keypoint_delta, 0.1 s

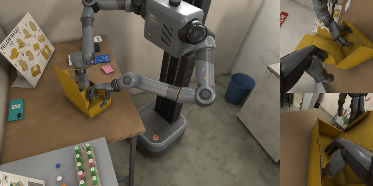R -267 925 857, 0 100 -1, 30 -1 -96, 62, tips 18 6 123, 27 85 124, 6 83 124, -13 41 64. L -183 806 702, -43 82 -39, 86 24 -45, 60, tips 17 -11 124, 28 -92 125, 6 -84 124, -13 -41 65. Base. Camera 1743, 4 72 69, 100 -5 0

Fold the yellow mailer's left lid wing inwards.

R499515505503501493501499502t499504500i500499500m500502501r500500501 L481509499506512517494497501t500508499i500502499m500493500r500500502 B500500500
